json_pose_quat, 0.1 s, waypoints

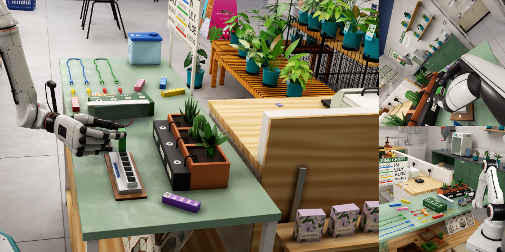R 509 -512 106, 94 -34 -11, -34 -94 0, 14, tips 22 42 176, 22 92 178, 9 63 89, -15 61 80, -31 60 72. Base. Camera -147 -1754 773, 54 73 -41, 82 -57 7
{"arm": {"position": [0.509, -0.512, 0.106], "rotation": [0.115, 0.732, -0.129, 0.659], "gripper": 0.014, "thumb": [0.022, 0.042, 0.176], "index": [0.022, 0.092, 0.178], "middle": [0.009, 0.063, 0.089], "ring": [-0.015, 0.061, 0.080], "little": [-0.031, 0.060, 0.072]}, "base": [0.000, 0.000, 0.000]}

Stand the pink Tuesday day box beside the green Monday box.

{"arm": {"position": [0.508, -0.513, 0.107], "rotation": [0.117, 0.736, -0.127, 0.655], "gripper": 0.023, "thumb": [0.021, 0.035, 0.176], "index": [0.021, 0.098, 0.178], "middle": [0.009, 0.061, 0.099], "ring": [-0.015, 0.058, 0.089], "little": [-0.031, 0.057, 0.079]}}
